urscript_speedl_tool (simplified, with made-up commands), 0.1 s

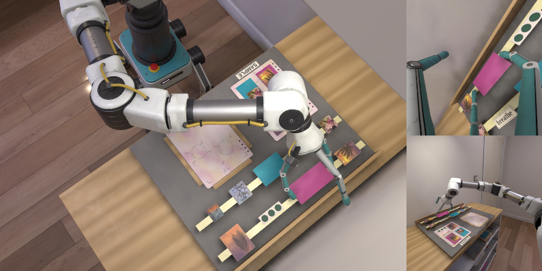R 299 909 164, 43 72 -55, -44 70 57, 140, tips 0 -77 199, 66 38 200, -66 38 199. Base. Camera 997, 0 95 31, 100 0 0

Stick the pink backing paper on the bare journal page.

speedl(in_tool([0.003, 0.019, 0.012, 0.00, 0.00, 0.00]), a=5)
rq_move(60)
set_thumb([0.000, 0.046, 0.000])
set_index([-0.039, -0.021, -0.009])
set_middle([0.036, -0.020, 0.000])
set_base([0.000, 0.000, 0.00])
